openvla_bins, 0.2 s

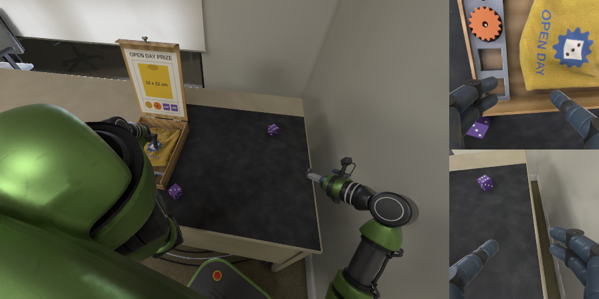R 334 81 647, 13 -19 97, 99 13 -11, 62, tips 0 -40 145, 12 39 147, -12 39 147. L -294 18 755, 1 56 83, 28 -80 53, 63, tips 0 40 145, 12 -39 146, -12 -40 147. Base. Head 35 52. Camera 717, 0 -62 -78

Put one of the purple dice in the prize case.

128 128 128 128 128 128 126 128 128 128 128 128 128 128 128 128 153 119 133 129 133 136 126 128 128 128 128 128 128 128 128 128 128 128 128 128 128
